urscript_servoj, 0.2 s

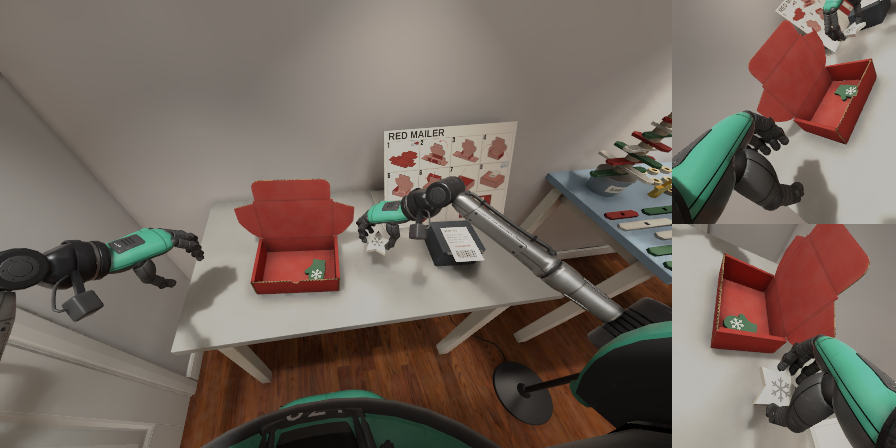R joints 24 46 -31 104 66 -64 -25, 460 -170 111, -2 2 -100, 59 81 0, 46, tips 14 17 124, 22 76 126, 3 80 125, -13 71 122, -27 73 109. L joints -10 32 16 125 62 -74 -31, 399 258 173, 14 -12 -98, -74 64 -18, 53, tips 15 -13 124, 21 -81 125, 4 -81 125, -13 -81 122, -27 -83 109. Torso joints 332. Base. Head -8 46. Camera 98 -12 606, 66 -10 -75, -14 -99 1
servoj([0.4135, 0.7955, -0.5371, 1.8141, 1.1531, -1.1103, -0.4284]) # right
rq_move(132) # right
set_thumb([0.014, 0.017, 0.124]) # right
set_index([0.022, 0.076, 0.126]) # right
set_middle([0.003, 0.080, 0.125]) # right
set_ring([-0.013, 0.071, 0.122]) # right
set_little([-0.027, 0.073, 0.109]) # right
servoj([-0.1715, 0.5502, 0.2717, 2.1829, 1.0892, -1.2968, -0.5489]) # left
rq_move(114) # left
set_thumb([0.015, -0.013, 0.124]) # left
set_index([0.021, -0.081, 0.125]) # left
set_middle([0.004, -0.081, 0.125]) # left
set_ring([-0.013, -0.081, 0.122]) # left
set_little([-0.027, -0.083, 0.109]) # left
set_torso([0.332])
set_base([0.000, 0.000, 0.0000])
set_head([-0.1397, 0.8023])

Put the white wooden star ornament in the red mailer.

servoj([0.4659, 0.7097, -0.6279, 1.8649, 1.1110, -1.1688, -0.4260]) # right
rq_move(171) # right
set_thumb([0.016, 0.034, 0.121]) # right
set_index([0.021, 0.064, 0.124]) # right
set_middle([0.005, 0.074, 0.125]) # right
set_ring([-0.013, 0.072, 0.122]) # right
servoj([-0.1686, 0.5508, 0.2692, 2.1799, 1.0877, -1.2965, -0.5487]) # left
set_thumb([0.015, -0.012, 0.124]) # left
set_base([0.000, 0.000, 0.0001])
